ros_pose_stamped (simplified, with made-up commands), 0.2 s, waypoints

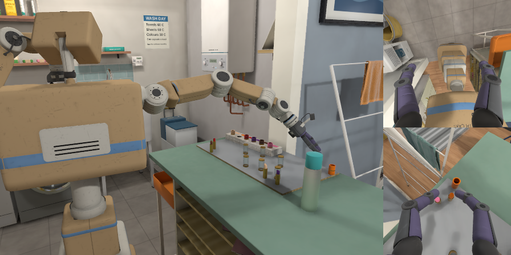R -174 -913 94, -49 -51 -71, -73 69 1, 31, tips 0 -24 146, 0 23 147. L 404 70 284, 0 0 -100, 0 -100 0, 126, tips 0 75 146, 0 -74 147. Base. Camera -961 -63 501, 90 -34 -27, -36 -93 -2
right_pose: {position: {x: -0.1739, y: -0.9130, z: 0.0941}, orientation: {x: 0.368, y: -0.848, z: 0.146, w: 0.352}}
right_gripper: {position: 0.0310}
right_thumb: {thumb_x: 0.0000, thumb_y: -0.0243, thumb_z: 0.1464}
right_index: {index_x: 0.0000, index_y: 0.0233, index_z: 0.1468}
left_pose: {position: {x: 0.4040, y: 0.0698, z: 0.2845}, orientation: {x: -1.000, y: 0.000, z: 0.001, w: 0.001}}
left_gripper: {position: 0.1261}
left_thumb: {thumb_x: 0.0000, thumb_y: 0.0746, thumb_z: 0.1460}
left_index: {index_x: 0.0000, index_y: -0.0741, index_z: 0.1465}
base: {forward: 0.0000, left: 0.0000, turn_left: 0.000}

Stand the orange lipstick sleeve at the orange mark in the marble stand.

right_pose: {position: {x: -0.2157, y: -0.9269, z: 0.0938}, orientation: {x: 0.346, y: -0.842, z: 0.155, w: 0.383}}
right_gripper: {position: 0.0309}
right_index: {index_x: 0.0000, index_y: 0.0233, index_z: 0.1471}
left_pose: {position: {x: 0.4037, y: 0.0698, z: 0.2845}, orientation: {x: -1.000, y: 0.000, z: 0.000, w: 0.001}}
base: {forward: 0.0001, left: 0.0000, turn_left: 0.000}
